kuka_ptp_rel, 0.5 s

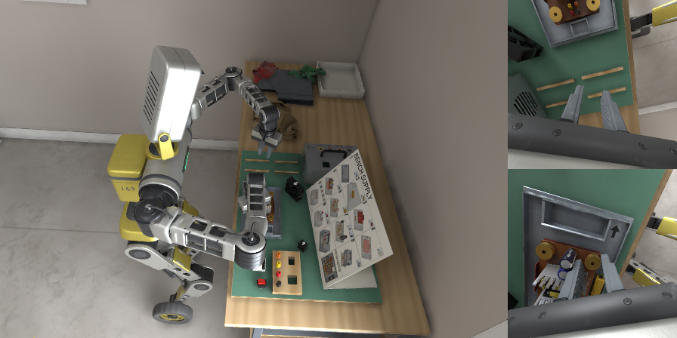R joints 94 22 -103 113 -92 78 -26, 348 -34 873, 0 0 -100, -88 -47 0, 28. L joints 94 55 -86 117 95 -96 -55, 385 210 964, -1 0 -100, -88 47 0, 28. Torso joints 376. Base. Camera 310 -742 1988, 2 64 -76, 100 3 5

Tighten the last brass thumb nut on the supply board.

R: PTP_REL {A1 0.45, A2 -0.11, A3 -0.32, A4 0.01, A5 0.41, A6 -0.20, A7 20.80}
R: GRIP(0.2)
L: PTP_REL {A1 0.08, A2 0.01, A3 0.05, A4 -0.01, A5 0.09, A6 -0.07, A7 -0.01}
